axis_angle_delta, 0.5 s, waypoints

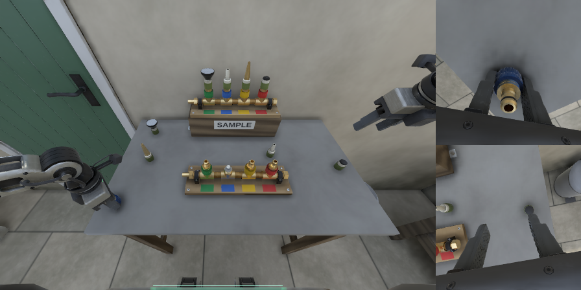R 427 -415 223, 34 0 -94, 0 -100 0, 54. L 300 335 16, 0 0 -100, -72 -70 1, 34. Base. Head 0 49. Camera 118 0 498, 66 0 -75, 0 -100 0

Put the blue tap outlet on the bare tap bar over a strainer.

right rotation: 0.15 -0.10 0.98 0.1
left position: 0.2 -1.0 6.0; rotation: 0.04 -0.02 1.00 5.4; gripper: 2.4
base: 0.0 0.0 0.0
head: -0.1 -0.1
